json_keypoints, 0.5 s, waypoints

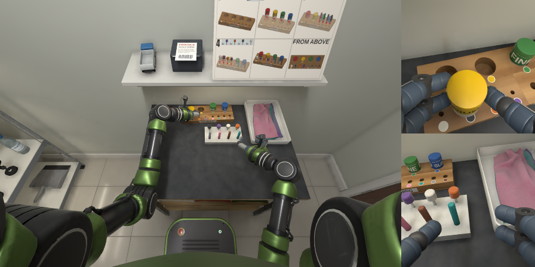R 489 -225 131, 85 -2 -52, -3 -100 -1, 54, tips 0 -36 146, 12 35 146, -12 35 146. L 692 51 96, 73 -23 -64, -31 -95 0, 30, tips 0 23 145, 12 -25 146, -12 -24 147. Base. Head 0 57. Camera 102 0 787, 54 0 -84, 0 -100 0
{"right": {"points": [386.6, -222.4, 193.7, 490.0, -187.9, 131.3, 487.8, -261.9, 130.7], "thumb": [0.0, -36.1, 145.7], "index": [11.5, 35.0, 146.3], "middle": [-11.5, 35.1, 146.4]}, "left": {"points": [604.2, 79.2, 173.2, 684.2, 27.6, 96.0, 699.4, 74.9, 96.1], "thumb": [0.0, 22.6, 144.7], "index": [11.5, -24.6, 146.4], "middle": [-11.5, -23.6, 146.6]}, "base": [0.0, 0.0, 0.000], "head": [-0.001, 1.000]}

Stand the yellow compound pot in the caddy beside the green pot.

{"right": {"points": [386.9, -222.5, 193.5, 490.2, -187.8, 131.2, 488.1, -262.0, 130.6], "thumb": [0.0, -36.4, 145.7], "index": [11.5, 34.9, 146.3], "middle": [-11.5, 35.4, 146.4]}, "left": {"points": [660.9, 43.0, 164.9, 738.3, -9.7, 87.9, 752.1, 22.6, 87.7], "thumb": [0.0, 10.5, 141.2], "index": [11.5, -13.5, 143.5], "middle": [-11.5, -12.7, 143.7]}, "base": [-0.1, 0.1, 0.000]}
